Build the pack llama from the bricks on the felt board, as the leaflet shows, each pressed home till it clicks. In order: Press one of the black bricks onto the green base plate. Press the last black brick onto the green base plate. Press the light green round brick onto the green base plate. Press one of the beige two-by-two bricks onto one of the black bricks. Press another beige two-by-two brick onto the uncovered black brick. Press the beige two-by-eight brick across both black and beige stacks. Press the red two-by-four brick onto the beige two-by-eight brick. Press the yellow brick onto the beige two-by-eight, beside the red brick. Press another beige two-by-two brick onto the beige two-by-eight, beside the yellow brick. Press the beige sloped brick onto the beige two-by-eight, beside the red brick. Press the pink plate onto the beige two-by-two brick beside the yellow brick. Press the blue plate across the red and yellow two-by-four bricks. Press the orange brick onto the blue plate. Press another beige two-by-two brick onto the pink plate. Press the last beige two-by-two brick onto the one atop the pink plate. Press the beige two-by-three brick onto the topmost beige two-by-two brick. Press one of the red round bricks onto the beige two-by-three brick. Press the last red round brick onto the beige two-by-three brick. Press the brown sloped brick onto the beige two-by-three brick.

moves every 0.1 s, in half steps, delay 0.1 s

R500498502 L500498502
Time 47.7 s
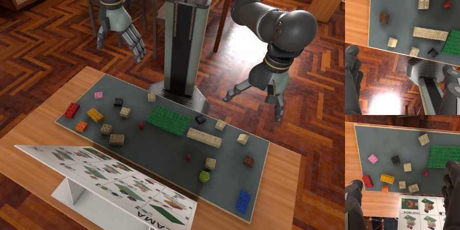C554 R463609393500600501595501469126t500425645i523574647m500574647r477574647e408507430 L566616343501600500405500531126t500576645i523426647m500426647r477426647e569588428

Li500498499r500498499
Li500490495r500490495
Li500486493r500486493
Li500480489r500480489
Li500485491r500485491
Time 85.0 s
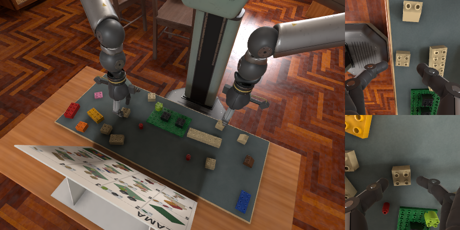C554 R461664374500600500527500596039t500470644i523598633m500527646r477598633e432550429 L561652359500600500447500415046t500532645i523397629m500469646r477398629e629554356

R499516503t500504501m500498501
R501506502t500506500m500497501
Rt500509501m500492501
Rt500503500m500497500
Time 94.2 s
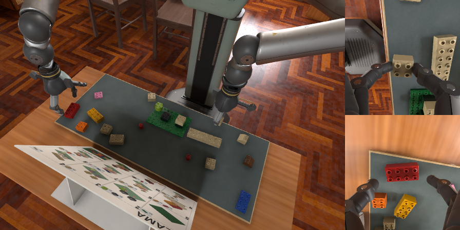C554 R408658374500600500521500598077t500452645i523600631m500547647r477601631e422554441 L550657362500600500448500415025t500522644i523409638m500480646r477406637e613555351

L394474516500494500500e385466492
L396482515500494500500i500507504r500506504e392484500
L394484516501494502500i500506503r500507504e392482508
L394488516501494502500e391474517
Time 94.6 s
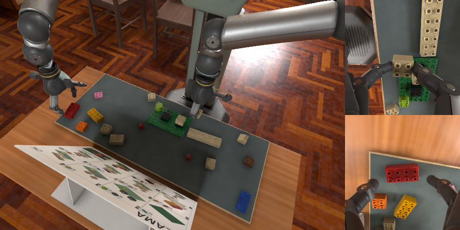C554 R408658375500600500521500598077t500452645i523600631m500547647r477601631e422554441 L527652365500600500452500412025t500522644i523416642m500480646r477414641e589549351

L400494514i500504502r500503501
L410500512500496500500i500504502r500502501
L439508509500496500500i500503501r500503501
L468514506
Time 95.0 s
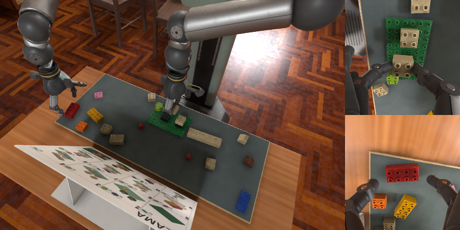C554 R408658375500600500521500598077t500452645i523600631m500547647r477601631e422554441 L506651368501600500455500411025t500522644i523421645m500480646r477419644e570549355

L490510502
L500502500499500503500
hold
hold
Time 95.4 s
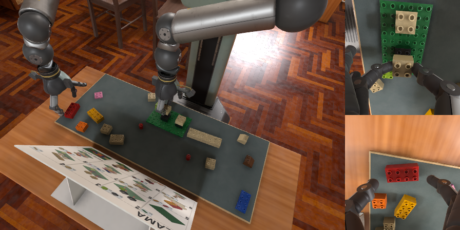C554 R408658374500600500521500598077t500452645i523600631m500547647r477601631e422554441 L503653368500600500456500410025t500522644i523423645m500480646r477422645e569550356

hold
hold
L504498500
hold
hold
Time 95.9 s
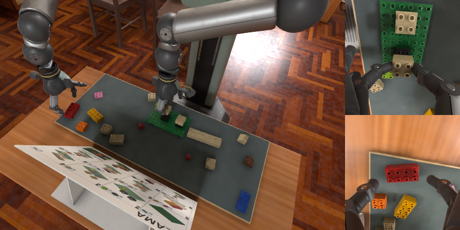C554 R408658375500600500521500598077t500452645i523600631m500547647r477601631e422554441 L503653368500600500456500410025t500522644i523423645m500480646r477422645e569550356

hold
L504508500
L504516499500498500500
L502520499
L502518499
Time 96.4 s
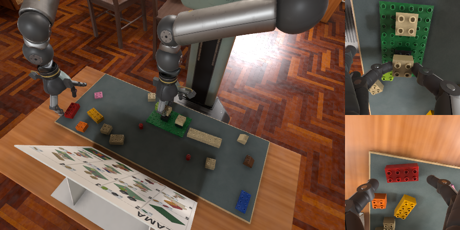C554 R408658375500600500521500598077t500452645i523600631m500547647r477601631e422554441 L504655367500600500456500410025t500522644i523423645m500480646r477422645e569552356

L503516501
L503512501
L503510501
L503508501
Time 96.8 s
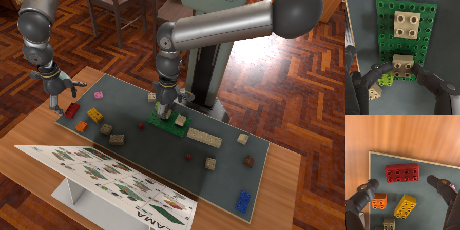C554 R408658375500600500521500598077t500452645i523600631m500547647r477601631e422554441 L504659367500600500456500410025t500522644i523423645m500480646r477422645e568554356

L503510501
L503514501
R503498501 L503516501
L503516501
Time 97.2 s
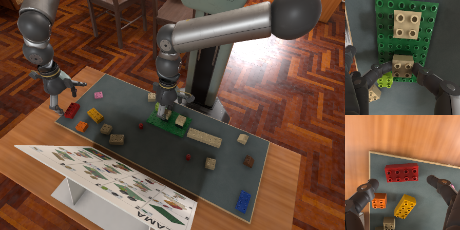C554 R408658375500600500521500598077t500452645i523600631m500547647r477601631e422554441 L504660367500600500456499410025t500522644i523423645m500479646r477422645e568555356

L503516501
hold
hold
L503510501t500489496m500518494
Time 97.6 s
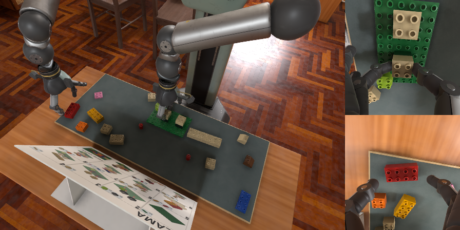C554 R408658375500600500521500598077t500452645i523600631m500547647r477601631e422554441 L503661367500600499456499410025t500522644i523423645m500479646r477422645e568555356

L504504500t500501500m500501500
L503502503m500500501
L503500503t500501500
Lt500501500m500501500
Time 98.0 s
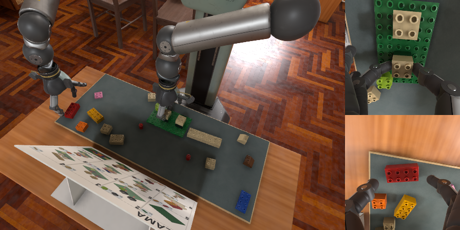C554 R408658374500600500521500598077t500452645i523600631m500547647r477601631e422554441 L504661367500600500456500410029t500524644i523423645m500477647r477422645e568555356

L503494503t500501500m500500499
L503484501t500505500i500498499m500496499r500498499
L506470498t500502500i500492496m500498499r500492496
L523454489t500505500i500489494m500496500r500489494
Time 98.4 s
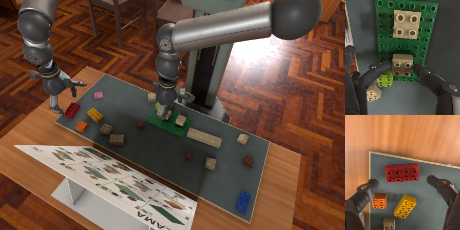C554 R408658375500600500521500598077t500452645i523600631m500547647r477601631e422554441 L504658367500600500456500410034t500527644i523420644m500475646r477420644e569553355

L544448476500498500500t500505500i500484491m500495500r500486492
L569470462500496500500i500485490m500495501r500487492e567474484
L589500452500494500500t500503501i500488491r500489492e581488483
L595518447500494500500i500492494r500492493
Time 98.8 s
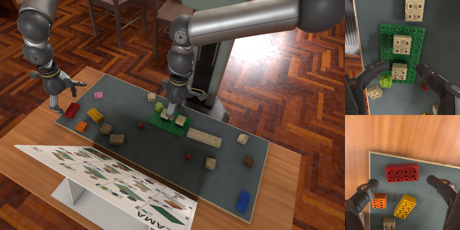C554 R408658375500600500521500598077t500452645i523600631m500547647r477601631e422553441 L517652360500600499459499409043t500531644i523403633m500470647r477404635e583548352

L592524449500496500500i500495496r500494495
L589524452500496500500t500501500
L581520455500494500500
L558514468i500497497
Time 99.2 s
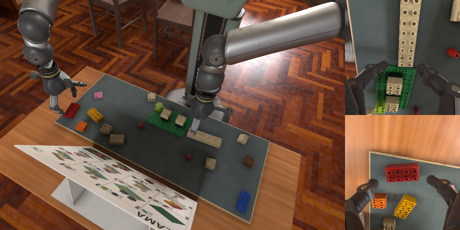C554 R408658375500600500521500598077t500452645i523600631m500547647r477601631e422554441 L536657349500600500462500407045t500532645i523400632m500470647r477397629e601550351

L536508482i500496496
L516504492i500496496
L506500498i500497497
hold
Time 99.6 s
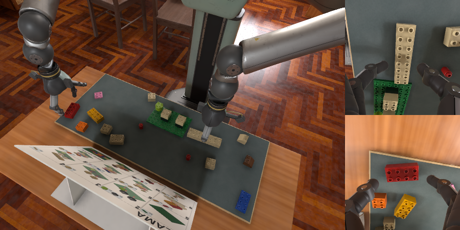C554 R408658375500600500521500598077t500452645i523600631m500547647r477601631e422554441 L541658346500600500463500407045t500533645i523400632m500470647r477398629e606551351

Li500497498
hold
Li500497497
hold
L499498503i500499499
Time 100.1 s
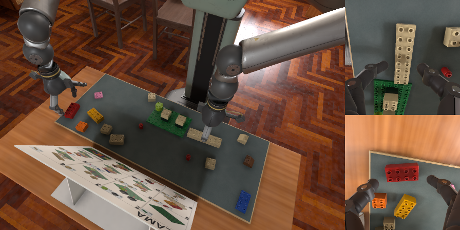C554 R408658375500600500521500598077t500452645i523600631m500547647r477601631e422554441 L541658346500600500463500407045t500533645i523398630m500470647r477398629e606551351

hold
hold
hold
L501510502
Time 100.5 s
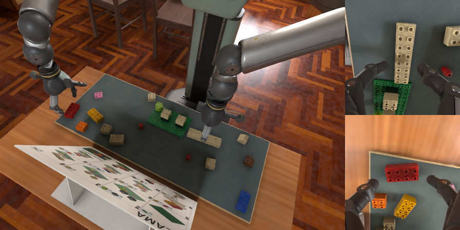C554 R408658375500600500521500598077t500452645i523600631m500547647r477601631e422554441 L540658346500600500463500407045t500533645i523397629m500470647r477398629e605551351

L501522502t500498500m500502500
L501530502m500504499
L501530502t500493498i500504503m500511497r500502502
L501524502t500497500i500500501m500502500r500500499e488508498
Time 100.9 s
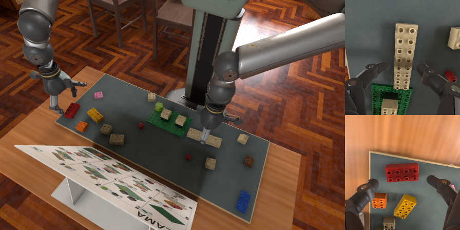C554 R408658374500600500521500598077t500452645i523600631m500547647r477601631e422554441 L540664346500600500463500407039t500530645i523398630m500474646r477398630e604555350

L501516502t500495500i500499499m500503501e485506500
Lt500494501m500504502
L501502502t500491500m500509500
Lt500493500m500505500
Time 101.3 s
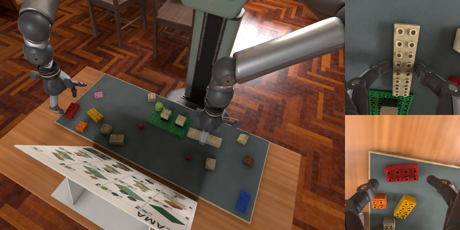C554 R408658375500600500521500598077t500452645i523600631m500547647r477601631e422553441 L540666346500600500463500407029t500525645i523398629m500478647r477401633e603555350

L503496501t500496499i500500501m500507498r500496497
L503486501t500488496i500504503m500521492r500499499
L499470503t500480492i500506505m500533484r500502502
L490442508t500478490i500509507m500535482r500506505
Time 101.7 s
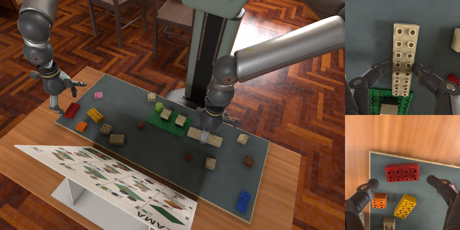C554 R408658374500600500521500598077t500452645i523600631m500547647r477601631e422553441 L540663346500600500463500407026t500523645i523403634m500480647r477401632e604553350

L481422516500502500500t500476490i500506504m500535482r500506505
L458422530500504500500t500477490i500503502r500506505
L435436543502506499500i500501500r500506504
L419456551501506497500e416478505
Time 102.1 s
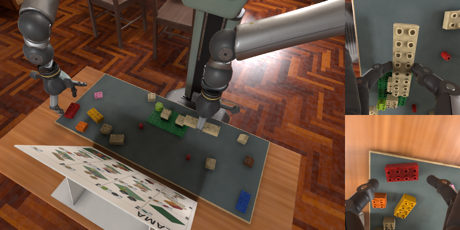C554 R408658375500600500521500598077t500452645i523600631m500547647r477601631e422553441 L531648352500600500460500408025t500522644i523413641m500480647r477408638e598546351

L412478556500506500500m500536482r500504502e407486509
L416500555500506500500i500497498r500505503
L429516549500506500500r500506503
L457526532r500506503
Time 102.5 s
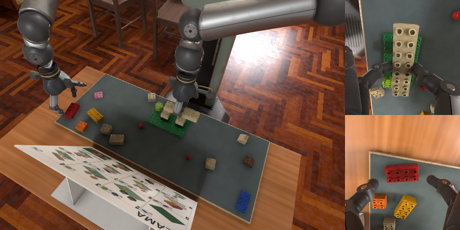C554 R408658375500600500521500598077t500452645i523600631m500547647r477601631e422553441 L513647363501600500456500410025t500522644i523415643m500480647r477414642e579545353

L484526513
L499516503r500505502
hold
hold
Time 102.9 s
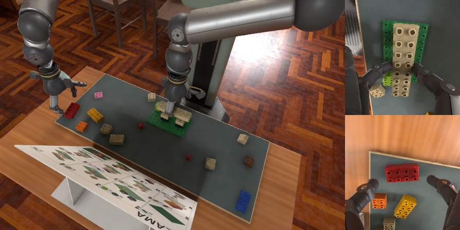C554 R408658374500600500521500598077t500452645i523600631m500547647r477601631e422553441 L511651365500600500456500410025t500522644i523415643m500480647r477420644e576548354

hold
L500506500
L499512498500502500500
L499512498
L500510500
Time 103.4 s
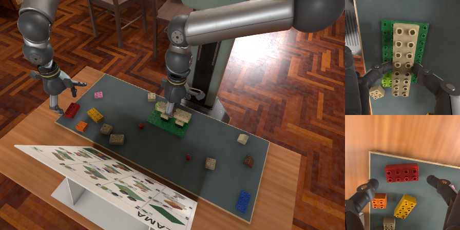C554 R408658375500600500521500598077t500452645i523600631m500547647r477601631e422553441 L510653364500600500455500411025t500522644i523415642m500480647r477421644e576549354

L503510501
L503510503
L503512501
L503518501
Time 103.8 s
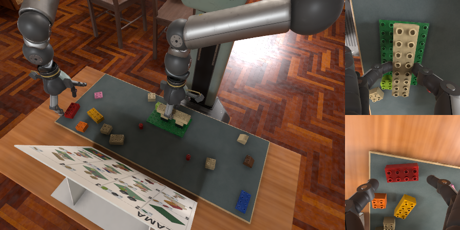C554 R408658375500600500521500598077t500452645i523600631m500547647r477601631e422553441 L510654364500600500455500411025t500522644i523415642m500480646r477421644e575550354

L503524503
L503528503
L504528500
L504524500
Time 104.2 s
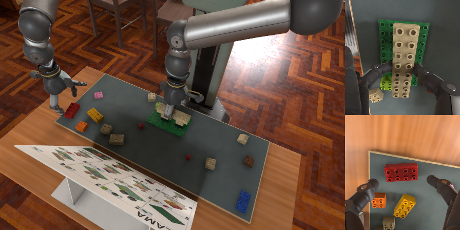C554 R408658375500600500521500598077t500452645i523600631m500547647r477601631e422554441 L510656364500600500455500411025t500522644i523415642m500480646r477421644e575551354

hold
hold
L505512502
L505504502
L505498502
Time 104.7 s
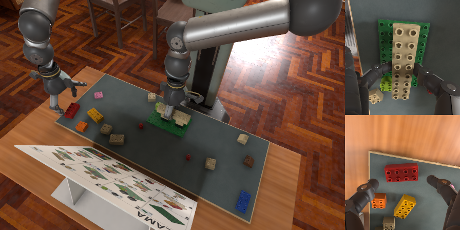C554 R408658375500600500521500598077t500452645i523600631m500547647r477601631e422554441 L510656364500600500455500411025t500522644i523415642m500480646r477421644e575551354

L505492502
L503490501
L503492501
hold
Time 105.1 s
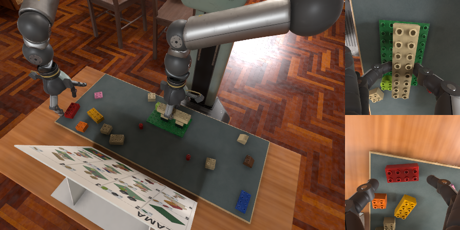C554 R408658375500600500521500598077t500452645i523600631m500547647r477601631e422553441 L510655364500600500455500411025t500522644i523415642m500480646r477421644e575550354

hold
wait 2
L501502502
L501504502
L501506502
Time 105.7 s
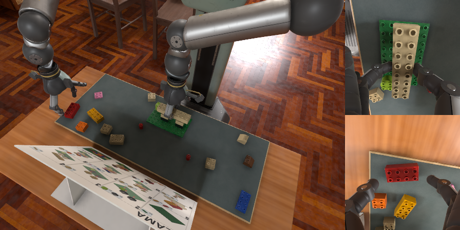C554 R408658375500600500521500598077t500452645i523600631m500547647r477601631e422553441 L510655364500600500455500411025t500522644i523414642m500480646r477421644e575551354

L503508501
L503512501
L503518501
L503522501
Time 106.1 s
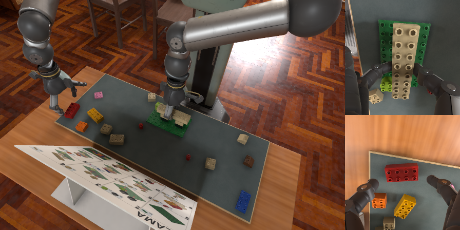C554 R408658375500600500521500598077t500452645i523600631m500547647r477601631e422553441 L510656364500600500455500411025t500522644i523414642m500480646r477421644e575551354

L503526501
hold
L503520503
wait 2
R502510499 L505512502t500489497i500498499m500519494
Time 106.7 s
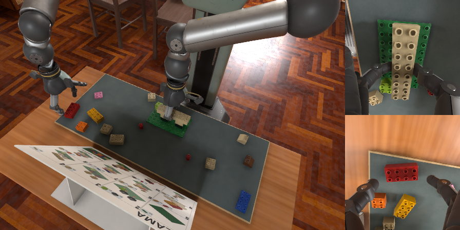C554 R408658375500600500521500598077t500452645i523600631m500547647r477601631e422554441 L510657364500600500455500411025t500522643i523414642m500479646r477421644e575552354

R503522501t500501500i500502498m500499500r500502498 L505506502t500501500i500499500m500501500
R503530501t500502500m500496500 L503504503m500500501
R503530501t500508500i500500499m500487499r500499500 L503500503i500501500m500501500
R505522502t500502500i500503497m500498500r500503498 Lt500501500m500501500
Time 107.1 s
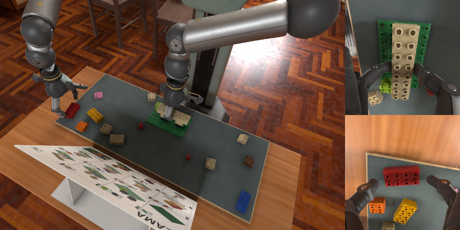C554 R408663375500600500521500598074t500453645i523599632m500545647r477600632e422557440 L510657364500600500455500411029t500524644i523415642m500477647r477421644e575552354

R503512503498502501500t500504500m500498500 L503494503i500498499m500500499r500498499
R503504501t500506500m500498500 L503482503t500505500i500495497m500495499r500497499
Rt500509500m500495500 L508468499t500503500i500490494m500497499r500491496e507474502
R503498501t500506500m500495500 L529456493t500506500i500490493m500495500r500490494e529466497
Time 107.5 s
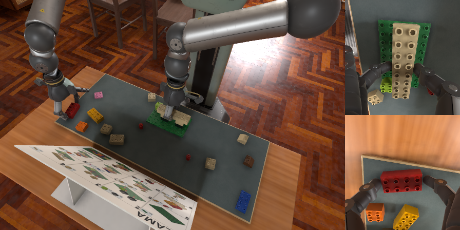C554 R408666374500600500522500598063t500459645i523599633m500539647r477601631e422558440 L510655365500600500455500411033t500526644i523415643m500475646r477419643e576549354

R503496503t500501500 L555452487500502500500t500506501i500492495m500495501r500487492
R505484502t500510499i500502498m500482497r500499500 L584470478500504500500t500504501i500490492r500488491
R511470500t500519496i500499501m500469492r500497503 L603500472500504500500i500493494m500497500r500489492
R533454498t500525494i500496504m500463488r500494505 L611516471500504500500i500493494r500492494
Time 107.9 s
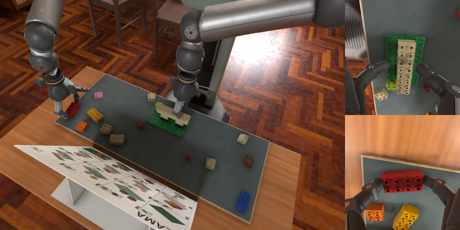C554 R409664375500600500522500598058t500460645i523598633m500537647r477599632e422556441 L524648361500600500453500412044t500532645i523406636m500470647r477404635e593545351

R562448495500504500500i500494504m500465489r500494505 L609520472500504500500t500501500i500493494
R587454491500506500500t500526493i500494504m500463488r500494505 L609520472500504500500r500498498e597506507
R602470492502506499500t500526494i500493504r500495504 L609520472500504500500
R610480491502508499500i500493504r500496503 L607520473500504500500r500499499
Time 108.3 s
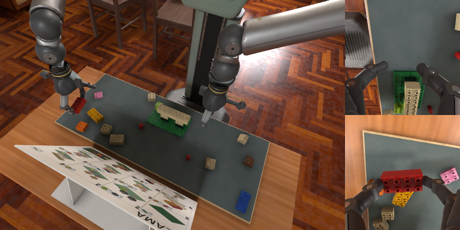C554 R423655373500600499524501597057t500462645i523592638m500536646r477592638e422551441 L547652354500600500451500413045t500532645i523399630m500469646r477399630e615547353

R611482488500508500500i500493504 L607522473500504500500r500496497
R610482489500508500500i500493504 L603520472
R610482491499508498500i500493504e531490464 L594518476499502498500r500498498
R608482492501508497500e536492460 L570512481499502498500
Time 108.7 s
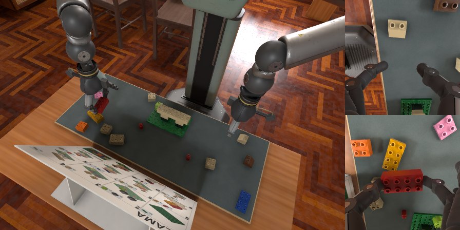C554 R447651370499600500530501595057t500462645i523583643m500536646r477590640e427550435 L570657348500600500449500414046t500533645i523398629m500469646r477397629e636551359

R608482490502506499500 L543506489e539518517
R608484490500506500500e550488452 L517502495
R608484492499508498500e556482452
R608486492499508498500e557490454
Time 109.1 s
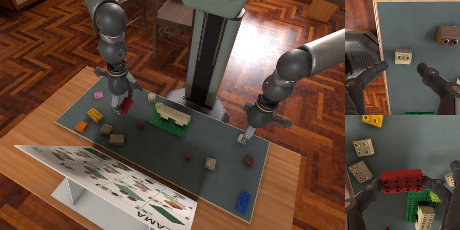C554 R470648368499600500535500594057t500462645i523579645m500536646r477589640e437547425 L578659346500600500448500415046t500533645i523398629m500469646r477397629e641553362

R608490492499506498500e558498456
R610494491499506498500e569504451
R608496490500508500500e577490455
R604498491500508500500e578494458
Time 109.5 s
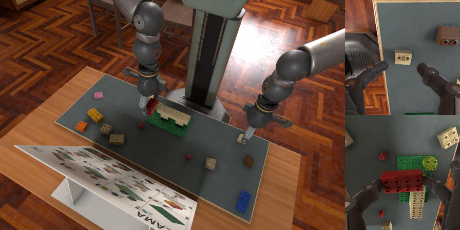C554 R494646365500600500540500591057t500462645i523579645m500536646r477589640e451546416 L578658346500600500448500415046t500533645i523398629m500469646r477397629e641553362

R594498493499506498500e570502466
R567498495499504498500
R540496497
R518498502
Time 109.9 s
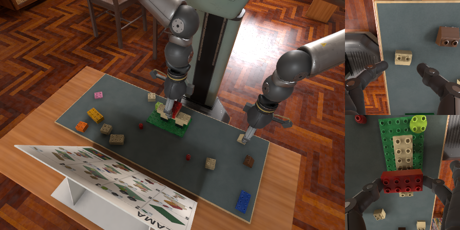C554 R512646363500600500544500590057t500462645i523579645m500536646r477589640e463546410 L578659346500600500448500415046t500533645i523398629m500469646r477397629e641553361

hold
hold
hold
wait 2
R497498503
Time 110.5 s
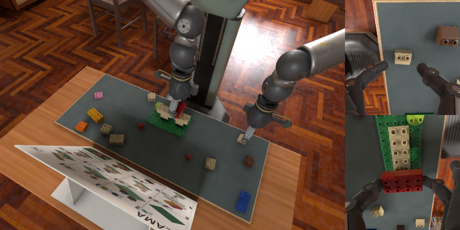C554 R513646363500600500544500590057t500462645i523579645m500536646r477589640e463546410 L578659346500600500448500415046t500533645i523398629m500469646r477397629e641553361

hold
hold
hold
R497504503500502500500
R495510504
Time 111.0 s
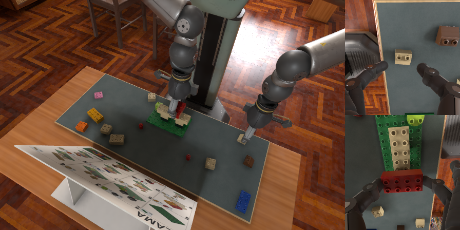C554 R513646363500600500544500590057t500462645i523579645m500536646r477589640e463546410 L578659346500600500448500415046t500533645i523398629m500469646r477397629e641553361

R497512503
R499512503
R501510502
R501508502
